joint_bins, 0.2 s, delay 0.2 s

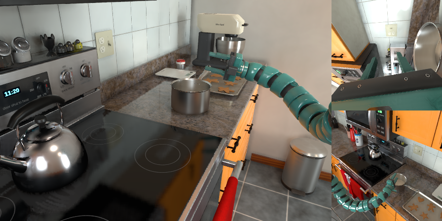R joints 88 9 17 21 -57 20 9, 223 -784 207, 85 -49 19, 7 -25 -97, 55. Torso joints 728. Camera 712 107 459, -28 -86 -43, -95 31 0

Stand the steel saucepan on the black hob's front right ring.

127 137 127 114 109 138 108 128 127
